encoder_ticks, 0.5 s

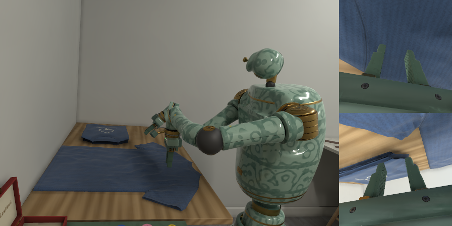R joints 57 -16 61 104 130 107 90, 564 -458 898, 66 -10 -74, 15 99 0, 34. L joints 83 6 -83 85 112 -115 117, 470 -27 885, 0 0 -100, 4 -100 0, 34. Torso joints 287. Base. Camera 617 1052 1319, -11 -98 -19, -99 9 11
2697,1872,2746,3235,3532,3265,3071,34,2996,2122,1106,3020,3321,742,3385,34,287,0,0,2048

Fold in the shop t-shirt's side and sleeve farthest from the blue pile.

2697,1872,2746,3233,3533,3264,3072,34,2996,2121,1106,3018,3321,742,3384,34,287,24,-74,2189
